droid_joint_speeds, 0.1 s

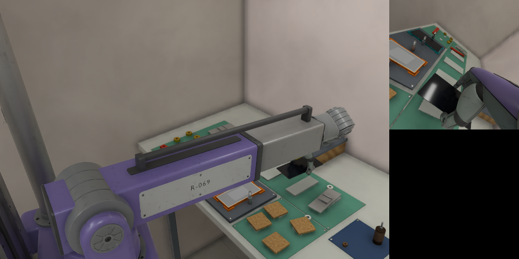R joints -11 85 186 37 -83 -89, 675 242 93, 0 0 -100, -11 99 0, 37, tips 15 6 122, 15 81 123, 7 35 83, -9 30 75, -18 32 67. Torso joints 703. Base. Camera 96 -514 766, 26 83 -50, 94 -34 -7

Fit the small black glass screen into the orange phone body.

[-0.20, -0.06, -0.234, -0.04, 0.11, 0.03, 0.64, 0.000, 0.000, 0.000, 0.000, 0.000, 0.000, 0.000, 0.000, 0.000, 0.000, 0.000, 0.000, 0.000, 0.000, 0.000, 0.000, 0.000, 0.000, 0.00]
